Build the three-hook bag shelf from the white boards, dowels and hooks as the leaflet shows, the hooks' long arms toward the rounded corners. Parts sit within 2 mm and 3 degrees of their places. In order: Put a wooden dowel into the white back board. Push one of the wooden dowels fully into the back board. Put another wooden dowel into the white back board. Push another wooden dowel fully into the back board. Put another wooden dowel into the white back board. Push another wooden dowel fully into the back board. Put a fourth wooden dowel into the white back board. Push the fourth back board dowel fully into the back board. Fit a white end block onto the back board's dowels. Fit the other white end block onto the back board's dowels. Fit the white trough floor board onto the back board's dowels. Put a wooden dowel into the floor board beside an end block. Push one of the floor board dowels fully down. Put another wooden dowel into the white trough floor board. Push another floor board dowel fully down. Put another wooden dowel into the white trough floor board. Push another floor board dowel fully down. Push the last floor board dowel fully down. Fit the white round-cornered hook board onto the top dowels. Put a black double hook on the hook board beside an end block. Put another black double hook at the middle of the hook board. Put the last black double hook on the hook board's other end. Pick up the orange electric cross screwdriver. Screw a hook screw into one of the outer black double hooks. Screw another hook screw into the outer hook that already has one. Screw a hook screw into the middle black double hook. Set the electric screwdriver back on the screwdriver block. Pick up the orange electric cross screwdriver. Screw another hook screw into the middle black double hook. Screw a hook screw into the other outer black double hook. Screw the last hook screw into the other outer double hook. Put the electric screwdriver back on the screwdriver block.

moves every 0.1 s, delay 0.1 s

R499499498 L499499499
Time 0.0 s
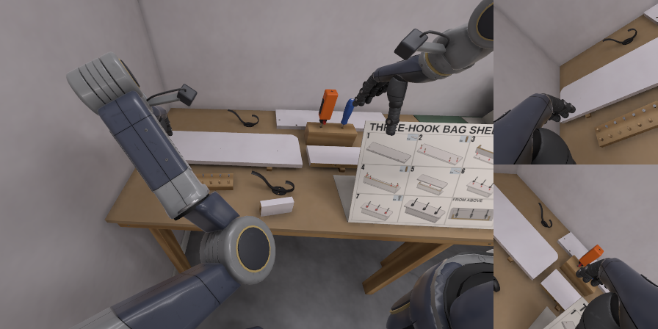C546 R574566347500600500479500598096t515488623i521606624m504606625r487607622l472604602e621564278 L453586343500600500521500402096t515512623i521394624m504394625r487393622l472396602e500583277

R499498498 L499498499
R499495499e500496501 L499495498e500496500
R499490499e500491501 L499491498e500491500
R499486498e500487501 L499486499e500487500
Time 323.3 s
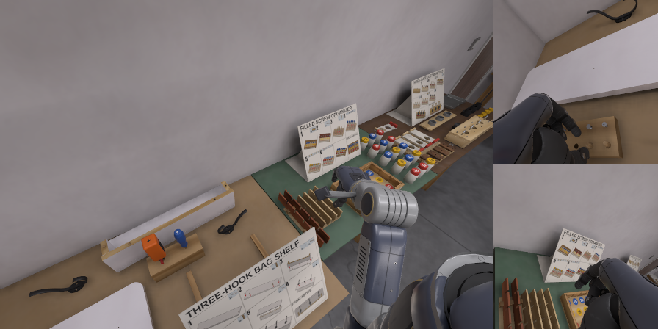C546 R568624338503596526513473595042t515508625i515586626m506544574r490540566l479539559e557638248 L384698206501600501588500453007t515469625i515437625m506457574r490460566l479461559e470635229

hold
L500508499
L499515499499500501500
L499515499
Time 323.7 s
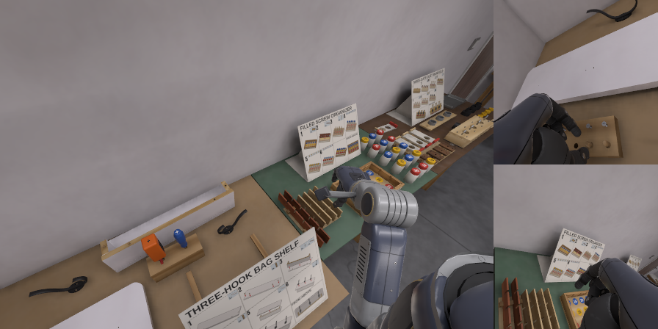C546 R568624338503596526513473595042t515508625i515586626m506544574r490540566l479539559e557638248 L384699206500600500588500453007t515469625i515437625m506457574r490460566l479461559e469635229

L500512499
L501507499
hold
hold
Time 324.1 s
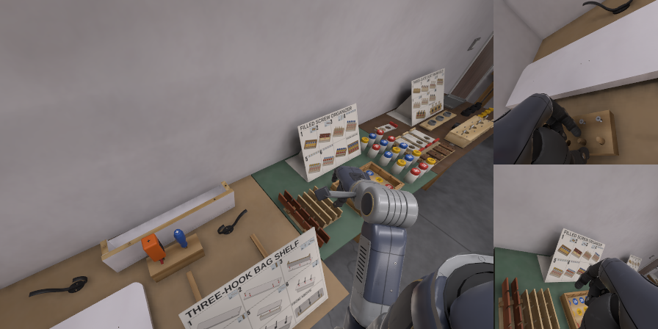C546 R568624338503596526513473595042t515508625i515586626m506544574r490540566l479539559e557638248 L384704206500600499588500453007t515469625i515437625m506457574r490460566l479461559e469635228

Lt500495500i501504500
Lt500495499i500504499
Lt500495499i500504499m500500498r500500498l500500498
Lt500496499i500503499m500500497
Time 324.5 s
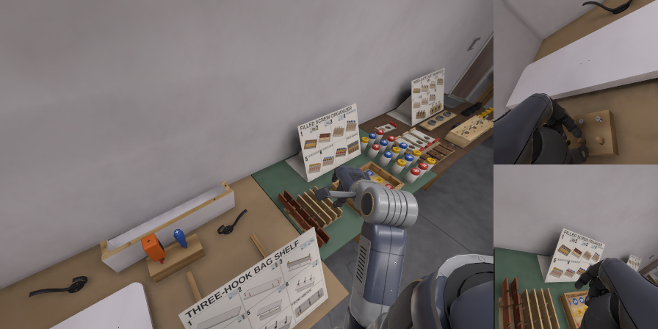C546 R568624338503596526513473595042t515508625i515586626m506544574r490540566l479539559e557638248 L384704206500600499588500453003t515466625i516440625m506456574r490460566l479461559e469635228

Lm500500497r500500497l500500497
Lm500500497r500499498
hold
Li500501500
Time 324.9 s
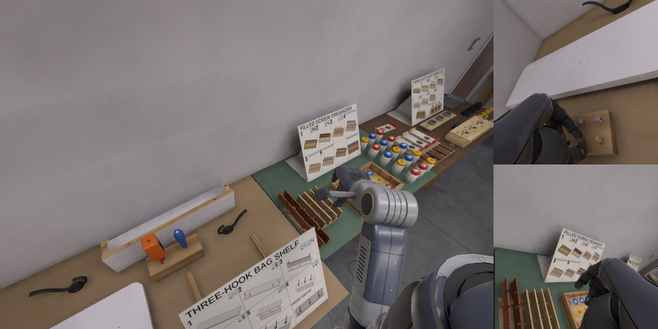C546 R568624338503596526513473595042t515508625i515586626m506544574r490540566l479539559e557638248 L384704206500600499588500453000t515464624i516442625m506456571r490460563l478461557e469635228

Lt500498499r499500499
hold
Li500502500
Lt500499500
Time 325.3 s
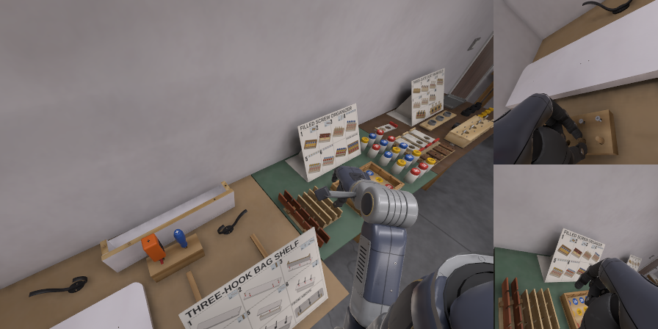C546 R568624338503596526513473595042t515508625i515586626m506544574r490540566l479539559e557638248 L384704206500600499588500453000t515463624i516442625m506456570r490459562l478461556e469635228

hold
Lt500498500
hold
Li500502499
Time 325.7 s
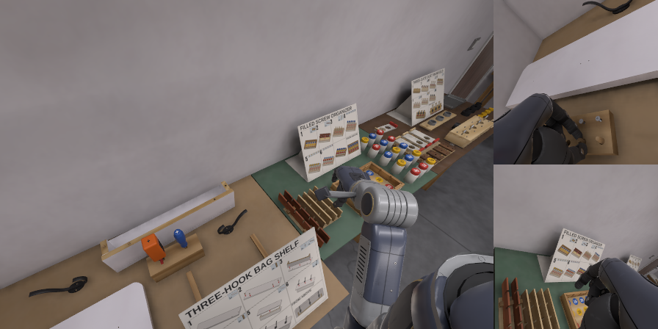C546 R568624338503596526513473595042t515508625i515586626m506544574r490540566l479539559e557638248 L384704206500600499588500453000t515463624i516443625m506456569r490459562l478461556e469635228

Lt500497499
Li500503499
hold
hold
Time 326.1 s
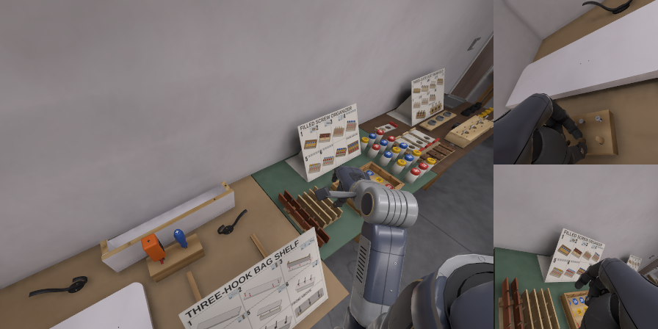C546 R568624338503596526513473595042t515508625i515586626m506544574r490540566l479539559e557638248 L384704206500600499588500453000t515463624i516443625m506456569r490459562l478461556e469635228

hold
hold
hold
hold
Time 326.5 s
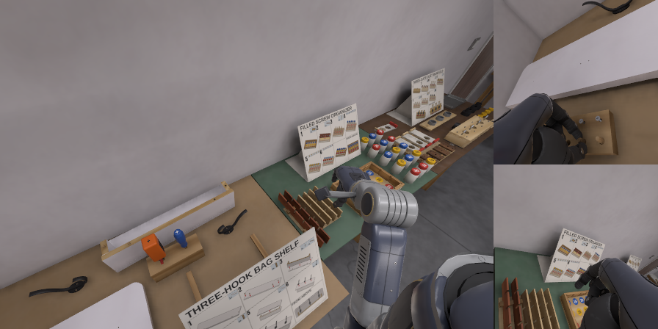C546 R568624338503596526513473595042t515508625i515586626m506544574r490540566l479539559e557638248 L384704206500600499588500453000t515463624i516443625m506456569r490459562l478461556e469635228

L500495499e498500503
L500489499
L500487499
L500487500
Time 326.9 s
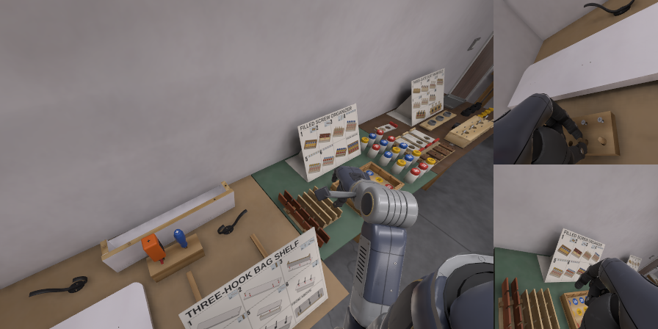C546 R568624338503596526513473595042t515508625i515586626m506544574r490540566l479539559e557638248 L384702206499600499588500453000t515463624i516443625m506456569r490459562l478461556e469635229

L500483500
L500478501
L502474507501502500500
L504471516502503500500
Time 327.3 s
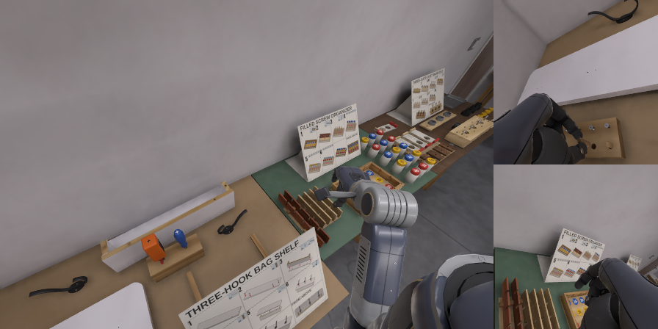C546 R568624338503596526513473595042t515508625i515586626m506544574r490540566l479539559e557638248 L384694206499600499588500453000t515463624i516443625m506456569r490459562l478461556e471635229

L505471529502505501500
L507471538502506502500
L508471543502507503500
L508471543503507503500e519492498
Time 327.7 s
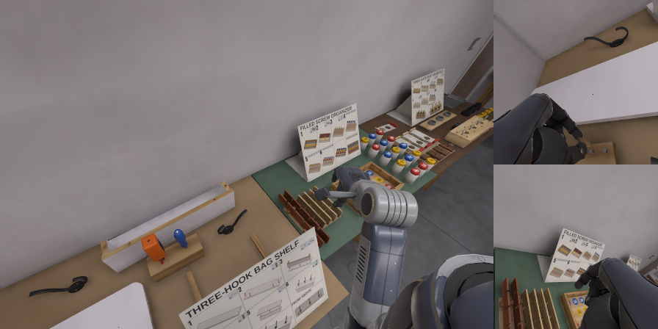C546 R568624338504596526513473595042t515508625i515586626m506544574r490540566l479539559e557638248 L386682218498600501585503447000t515463624i516443625m506456569r490459562l478461556e478633228

L508471543503506502500e515493498
L508471543503506502500
L507471543503507502500
L507471542503507502500
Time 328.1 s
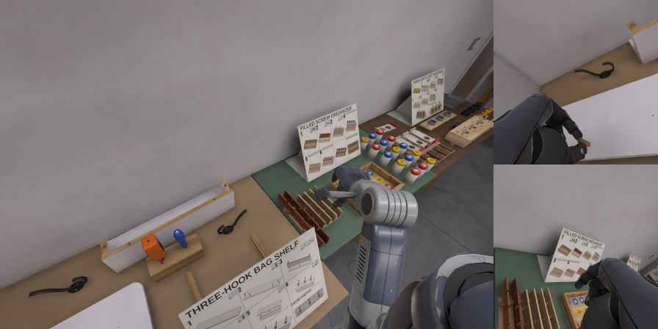C546 R568624338503596526513473595042t515508625i515586626m506544574r490540566l479539559e557638247 L389669238494600505579508439000t515463624i516443625m506456569r490459562l478461556e485629227

L508471543503507503500
L508472543503507503500
L507471542503507502500e492504494
L507471542503507502500e486507495
